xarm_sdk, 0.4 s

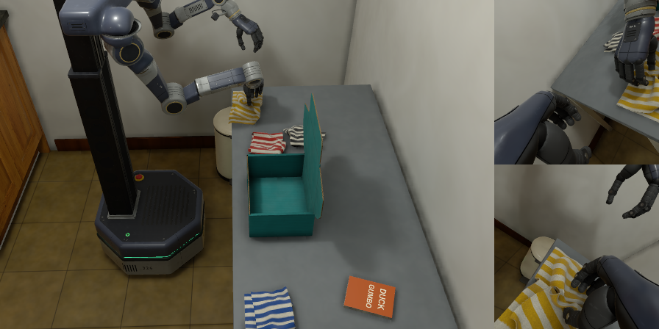R 480 39 837, 0 4 -100, 5 100 4, 33, tips 15 23 124, 21 71 125, 4 71 125, -13 71 121, -28 74 109. L 483 253 943, 12 -7 -99, -86 49 -14, 42, tips 15 -18 124, 21 -76 125, 4 -76 125, -13 -76 122, -28 -78 110. Base. Camera 455 -1609 2044, 1 72 -69, 100 -1 0
right.set_servo_cartesian([479.6, 38.7, 837.1, 177.9, 0.1, 176.9])
right.set_gripper_position(288)
right.move_thumb(15.3, 23.2, 124.2)
right.move_index(21.2, 70.7, 125.1)
right.move_middle(4.0, 70.8, 125.0)
right.move_ring(-12.7, 71.1, 121.5)
right.move_little(-27.7, 73.6, 109.3)
left.set_servo_cartesian([482.7, 253.5, 942.8, -172.2, -0.1, -119.7])
left.set_gripper_position(376)
left.move_thumb(15.0, -18.2, 124.0)
left.move_index(20.7, -75.7, 125.1)
left.move_middle(3.7, -75.6, 125.0)
left.move_ring(-12.5, -75.9, 121.7)
left.move_little(-27.7, -77.8, 109.7)
base.move(0.0, 0.0, 0.0)

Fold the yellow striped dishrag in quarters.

right.set_servo_cartesian([478.6, 38.4, 832.3, 177.8, 0.1, 176.9])
right.set_gripper_position(386)
right.move_thumb(15.3, 17.4, 124.1)
right.move_index(21.2, 76.1, 125.1)
right.move_middle(3.9, 76.0, 125.0)
right.move_ring(-12.7, 76.4, 121.4)
right.move_little(-27.5, 78.7, 109.3)
left.set_gripper_position(378)
left.move_thumb(15.1, -18.0, 124.0)
left.move_index(20.7, -75.8, 125.1)
left.move_middle(3.7, -75.7, 125.0)
left.move_ring(-12.5, -75.7, 121.7)
left.move_little(-27.8, -78.0, 109.7)
base.move(-0.2, 0.1, 0.0)
